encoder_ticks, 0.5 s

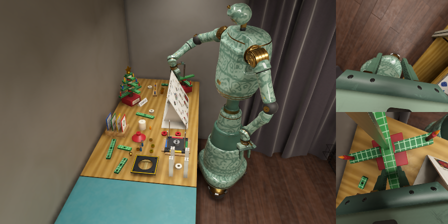R joints 43 65 -75 75 -131 92 150, 310 -508 927, -33 -8 -94, -25 97 0, 28. L joints -14 34 -58 65 13 -46 -14, 25 340 658, -4 19 -98, 100 2 -4, 54. Torso joints 515. Base. Camera 888 1477 1954, -19 -80 -56, -97 23 0
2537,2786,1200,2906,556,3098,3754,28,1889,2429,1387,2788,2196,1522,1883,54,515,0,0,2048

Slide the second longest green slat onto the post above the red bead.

2532,2792,1205,2916,560,3088,3761,41,1889,2430,1387,2789,2196,1521,1884,54,515,0,0,2048
